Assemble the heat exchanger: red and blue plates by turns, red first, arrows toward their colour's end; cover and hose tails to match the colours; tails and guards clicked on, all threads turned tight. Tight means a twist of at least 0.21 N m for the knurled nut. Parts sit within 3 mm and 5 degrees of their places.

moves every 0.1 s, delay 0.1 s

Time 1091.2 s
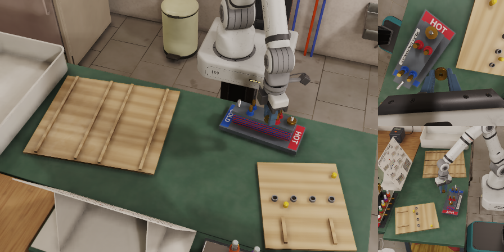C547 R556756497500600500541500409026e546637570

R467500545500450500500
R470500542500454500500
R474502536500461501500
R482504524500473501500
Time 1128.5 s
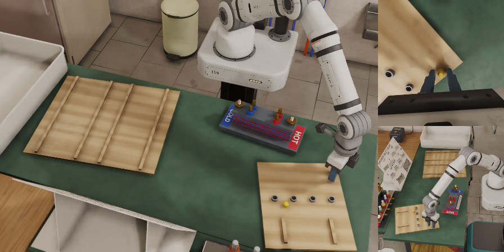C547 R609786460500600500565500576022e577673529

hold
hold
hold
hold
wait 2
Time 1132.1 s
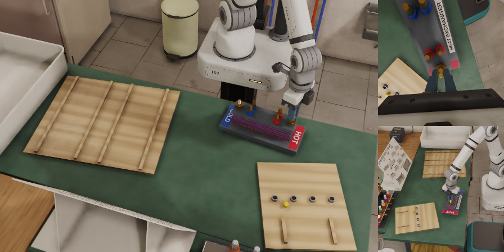C547 R580762501500600500563500577013e556640565

R500502500
R500505500
R500509500
R500513500
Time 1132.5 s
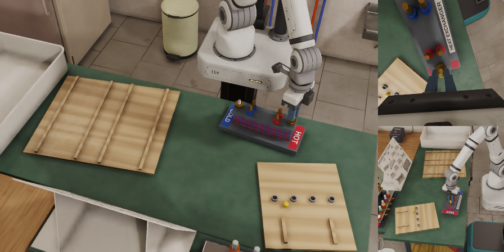C547 R580763501500600500563500577013e556640565

R500515500
R500515501
hold
R499511501
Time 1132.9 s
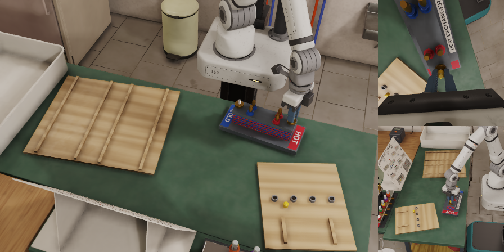C547 R580764501501600499563500577014e557640564

hold
hold
R499507501
R499504501
R499501501
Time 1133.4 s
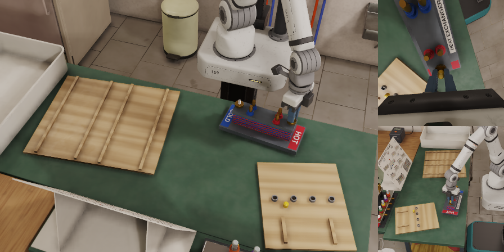C547 R580764501501600499563500577013e556640564

R499499501
R499498501
hold
hold
R500498501501500500511
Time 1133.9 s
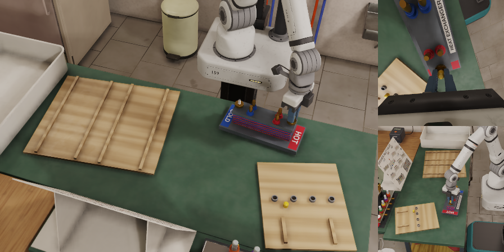C547 R580764501500600500563500577013e556640564

hold
hold
hold
hold
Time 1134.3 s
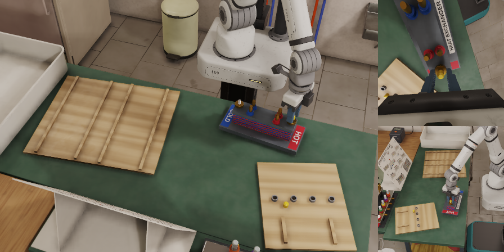C547 R580764501500600500563499577024e556640564

hold
hold
hold
R500496500
R499491499
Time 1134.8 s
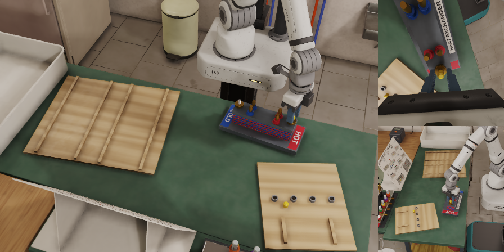C547 R580763501500600500563499577024e556640564

R498484493499498500500
R497479483500496500500
R495482466500492500500
R492490451500488500500
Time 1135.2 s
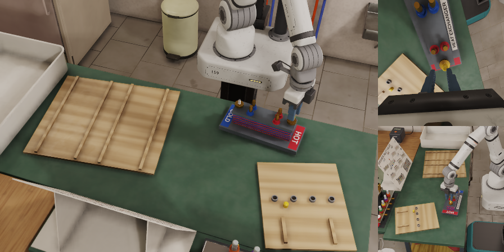C547 R579756494501600500559500581024e555640564

R490500441500485501500
R489506437500483501500
R489516436500483500500
R489526436499483500500
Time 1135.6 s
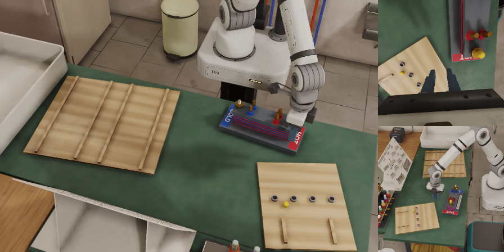C547 R573760466500600501536499593024e556650546

R489537436499484500500
R490542437499484500500
R491541441499485500500
R492535450499487500500
